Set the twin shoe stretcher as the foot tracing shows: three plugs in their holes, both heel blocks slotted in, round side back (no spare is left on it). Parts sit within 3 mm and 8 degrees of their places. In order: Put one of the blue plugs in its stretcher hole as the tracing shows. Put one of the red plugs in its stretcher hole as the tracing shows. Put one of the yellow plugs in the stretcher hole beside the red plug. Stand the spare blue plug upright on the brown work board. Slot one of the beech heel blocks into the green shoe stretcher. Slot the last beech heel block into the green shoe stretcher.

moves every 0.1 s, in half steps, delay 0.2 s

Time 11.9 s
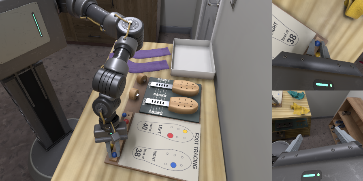C545 R311594301569558457473466410110e242589378 L477674348504594468401500487017e494595427

hold
L498492500
L500482500
L504460502
L510444508500498500500
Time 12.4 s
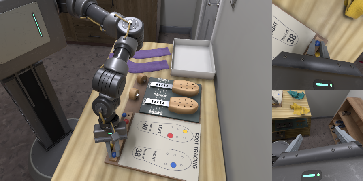C545 R311594301569558457473466410110e242589378 L477674348504594468401500487017e494595427

L534432524502490500500
L559432541502484500500
L583446557502478500500
L593464565502476502500e545456565
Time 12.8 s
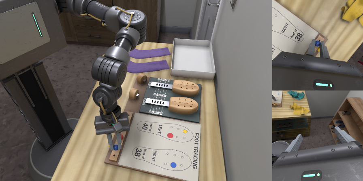C545 R311594301569558457473466410110e242589378 L483661352506595468402500481017e498587431

L601480569502474502500e543462571
L601488569502476500500e539476570
L601494571500476500500e537492574
L601494569500476500500
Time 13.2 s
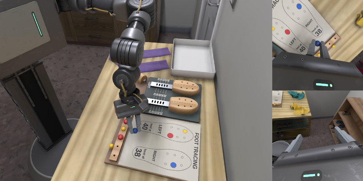C545 R311594301569558457473466410110e242588378 L499656364510595470406500467017e504581441

L603494571500474498500
L601496571500474498500
L601496571500474498500
L601496569500474500500
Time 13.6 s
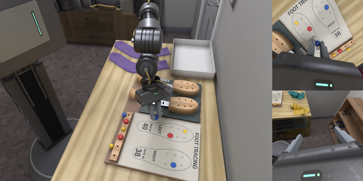C545 R311594301569558457473466410110e242588378 L519655378515595472412500452017e511579455

L601502569500476500500
L599508567498478498500
L583524557498484498500
L561534543
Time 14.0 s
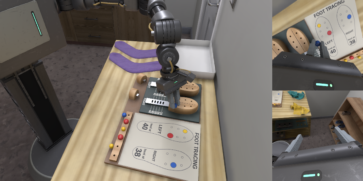C545 R311594301569558457473466410110e242588378 L539655392520595475422500438017e514579467

L534536524
L512526508
L500514500
L498506500
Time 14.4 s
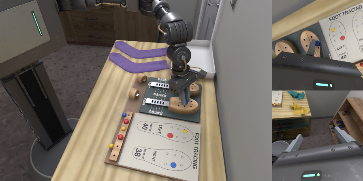C545 R311594301569558457473466410110e242588378 L550661400521595475425500434017e515583473

L500502500500498500500
hold
hold
L500500500
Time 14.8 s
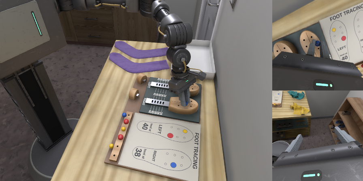C545 R311594301569558457473466410110e242588378 L549662400522595476426500433017e515584473

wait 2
L502504508
L504508512
L504512510
L502512504
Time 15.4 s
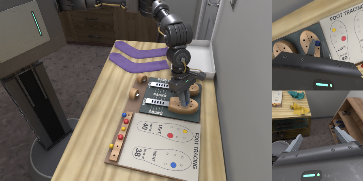C545 R311594301569558457473466410110e242588378 L549662400522595476426500433017e515584473

L500512500
L498512500
hold
hold
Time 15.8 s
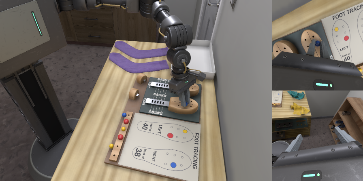C545 R311594301569558457473466410110e242588378 L550665401522595476426500433017e515585474

hold
L500514500
L500522500
L500528500
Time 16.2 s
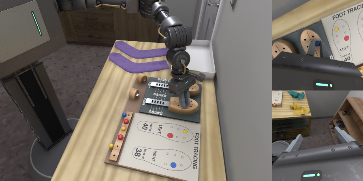C545 R311594301569558457473466410110e242588378 L550665401522594475426500433017e515586474

L500528502
L500526502
hold
hold
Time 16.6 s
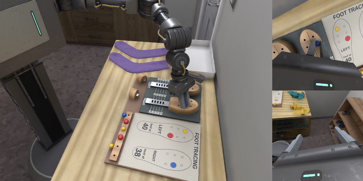C545 R310594301569558457473466410110e242588378 L550667401523594475426500433017e515587474

L500512502502500502510
L500500502500500500500
L500498500
hold
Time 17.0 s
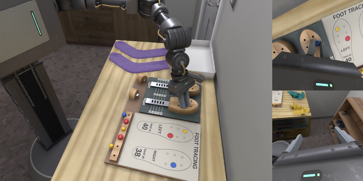C545 R311594301569558457473466410110e242588378 L550667402523594475426500433026e515587475

L498498498
hold
hold
hold
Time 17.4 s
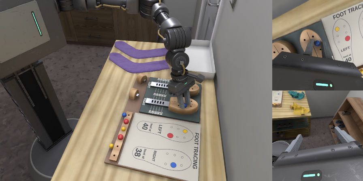C545 R311594301569558457473466410110e242588378 L550667401523594475426500433027e515587475

hold
hold
hold
L500486500
L496474500500502500500
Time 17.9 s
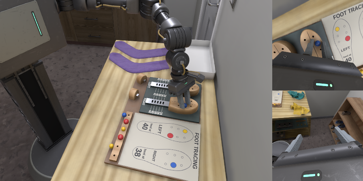C545 R311594301569558457473466410110e242588378 L550667401523594475426500433027e515587475

L474456494500506500500
L446450489502510500504
L414458479502516500500
L390476475502520500500
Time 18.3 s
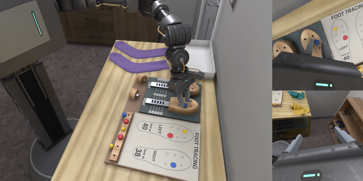C545 R311594301569558457473466410110e242588378 L547661400522594474424500435027e515583476

L378492470502522502500
L376500472502522502500
L376506472502524502500e494496464
L376508470500524502500e493482456
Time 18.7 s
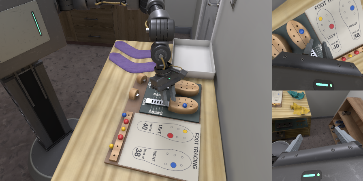C545 R311594301569558457473466410110e242588378 L526656395519594473416501445031e515582473

L376512470500524502500e487486450
L380518472500522502500e489498444
L392532477500520502500
L412542481500516502500
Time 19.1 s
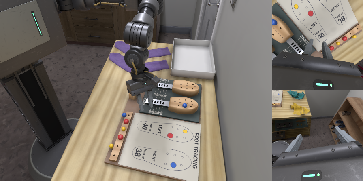C545 R311594301569558457473466410110e242588378 L505658390515594471410501457031e514580466

L446544487
L474536494
L494522500500500500500
L500510500
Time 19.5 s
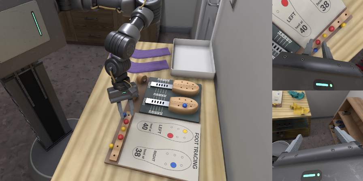C545 R311594301569558457473466410110e242588378 L487665386511595469405500467031e511584457

L500504500
L500502500
hold
hold
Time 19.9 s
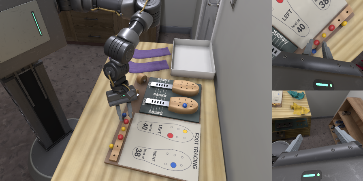C545 R311594301569558457473466410110e242588378 L487668386511595469405500467031e511587456

L500510502
L500522502
L500530502
L502528502
